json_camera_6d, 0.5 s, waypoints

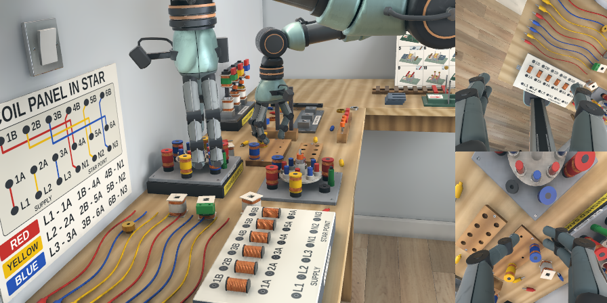R 114 -41 1308, 4 95 32, -85 20 -49, 38, tips 0 -28 146, 12 27 147, -12 27 146. L -35 -18 695, 6 94 32, -13 -31 94, 126, tips 0 75 145, 12 -74 147, -12 -74 147. Base. Camera 1288, -5 -94 -32
{"right": {"position": [0.114, -0.041, 1.308], "rotation": [0.527, 0.250, -0.812, -0.849, 0.199, -0.490], "gripper": 0.038, "thumb": [0.000, -0.028, 0.146], "index": [0.012, 0.027, 0.147], "middle": [-0.012, 0.027, 0.146]}, "left": {"position": [-0.035, -0.018, 0.695], "rotation": [-0.990, 0.096, -0.105, -0.130, -0.315, 0.940], "gripper": 0.126, "thumb": [0.000, 0.075, 0.145], "index": [0.012, -0.074, 0.147], "middle": [-0.012, -0.074, 0.147]}, "base": [0.000, 0.000, 0.000]}

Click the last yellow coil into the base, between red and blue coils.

{"right": {"position": [0.102, -0.071, 1.448], "rotation": [0.348, 0.288, -0.892, -0.936, 0.158, -0.314], "gripper": 0.038, "thumb": [0.000, -0.028, 0.145], "index": [0.012, 0.027, 0.147], "middle": [-0.012, 0.027, 0.146]}, "left": {"position": [-0.035, -0.018, 0.696], "rotation": [-0.990, 0.095, -0.105, -0.130, -0.315, 0.940], "gripper": 0.126, "thumb": [0.000, 0.075, 0.145], "index": [0.012, -0.074, 0.147], "middle": [-0.012, -0.074, 0.147]}, "base": [0.000, 0.000, 0.000]}
